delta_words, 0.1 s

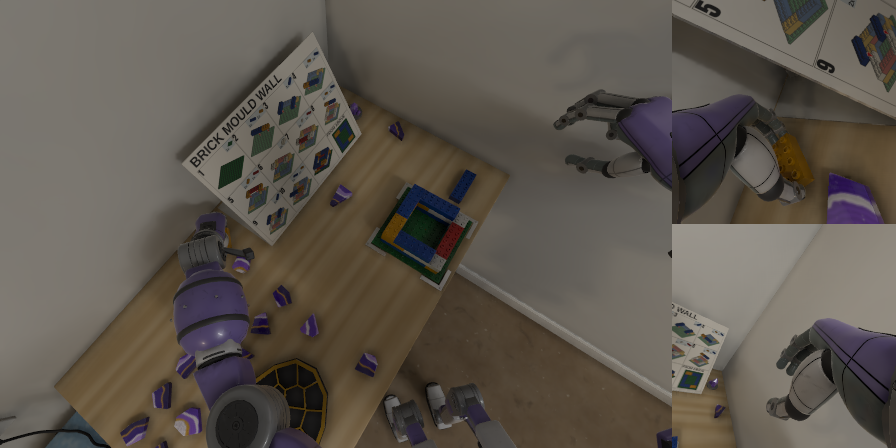R 321 371 260, -25 82 52, -35 -58 74, 39, tips 15 20 124, 24 74 125, 6 74 126, -10 40 66. L -310 749 243, -20 98 -5, 23 0 -97, 58, tips 15 -9 124, 24 -82 125, 6 -82 125, -10 -40 64. Base. Camera 769, -2 94 35, 100 2 0

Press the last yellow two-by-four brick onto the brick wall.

R right 0 close 1t500500500i500501500r500500500 L right 0 close 15t502462492i499522497m500521495r500500497 B500500500
